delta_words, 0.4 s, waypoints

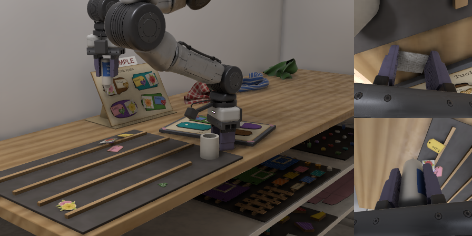R -197 257 1446, 0 100 0, 98 0 -22, 31. L 120 425 1317, 0 100 0, -34 0 94, 41. Base. Camera 441, 0 26 97, 100 0 0

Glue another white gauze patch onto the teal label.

R right 0 close 3 L up 24 tipaway 0 close 3 B500500500
